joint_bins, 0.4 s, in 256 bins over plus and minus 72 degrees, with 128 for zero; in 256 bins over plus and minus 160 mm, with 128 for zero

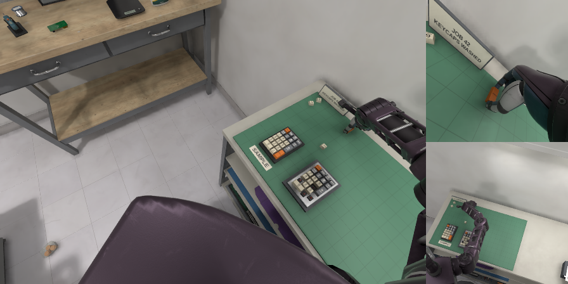R joints 71 34 -97 54 47 -51 77, 647 -293 21, 0 0 -100, 83 -56 0, 18, tips 13 17 105, 12 60 105, 6 36 60, -8 34 53, -18 33 48. Torso joints 737. Base. Camera 109 25 588, 42 20 -89, 42 -91 0

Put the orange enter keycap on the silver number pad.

131 133 129 138 128 125 126 11 128 128 128 128 128 128 128 128 126 128 128 127 128 128 127 128 128 128 128
